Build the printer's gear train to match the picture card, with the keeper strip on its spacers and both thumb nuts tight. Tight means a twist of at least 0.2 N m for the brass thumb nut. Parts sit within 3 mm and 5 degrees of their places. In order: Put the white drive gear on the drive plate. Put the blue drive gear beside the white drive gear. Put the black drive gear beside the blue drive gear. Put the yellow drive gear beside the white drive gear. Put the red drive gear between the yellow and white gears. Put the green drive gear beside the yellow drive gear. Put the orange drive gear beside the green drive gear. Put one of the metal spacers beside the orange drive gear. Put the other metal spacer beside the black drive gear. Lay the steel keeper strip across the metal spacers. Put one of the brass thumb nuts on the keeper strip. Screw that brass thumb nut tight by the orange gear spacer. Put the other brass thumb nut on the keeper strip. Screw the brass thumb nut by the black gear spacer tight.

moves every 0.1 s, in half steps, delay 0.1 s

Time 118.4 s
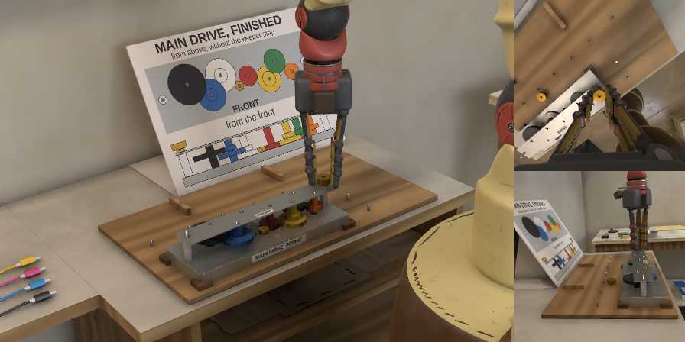C526 R524664578501600500599499486023e552512520

R501496497500624500500
R501496497500624500500
R501496497501622502500
R502496496501622502500
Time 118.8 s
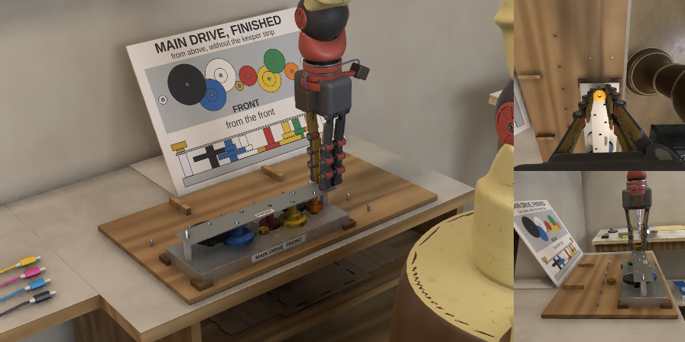C526 R524665578501600500552500414023e552512520

R502496496501624502500
R502496496501624502500
R501496497501624502500
R501496497500622500500
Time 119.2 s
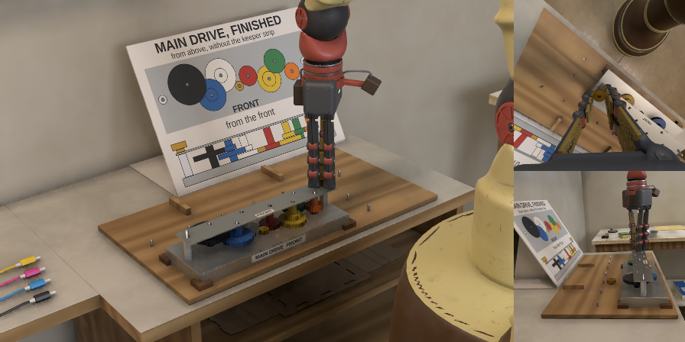C526 R524665579500600500467500406023e552512520

R500494496500622500500
R500494496501624502500
R500494496501624502500
R500494496501622502500
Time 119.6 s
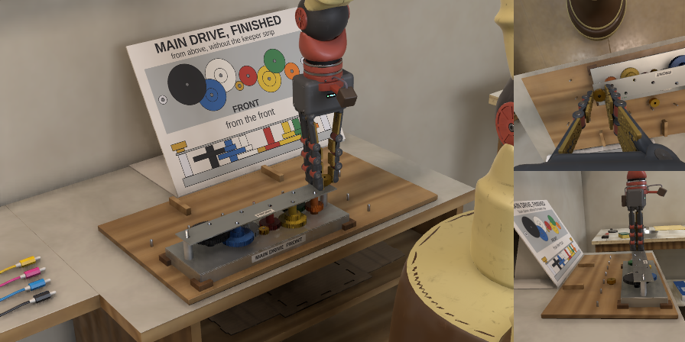C526 R524665579501600500406501466023e552512520

R500494496501622502500
R500494496501624502500
R498494497501624502500
R499494498501622502500
